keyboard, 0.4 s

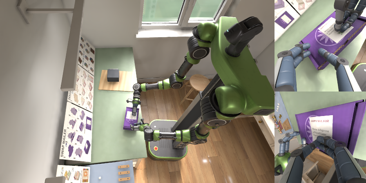R 56 1316 572, -9 76 -64, 5 64 76, 0, tips 0 -8 145, 12 0 145, -12 0 145. L 62 1317 475, -67 61 42, 71 37 60, 20, tips 0 3 143, 12 -34 147, -12 -34 146. Base. Camera 1387, 5 85 52, 100 -6 0

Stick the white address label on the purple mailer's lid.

R> d1 w13 L> z2
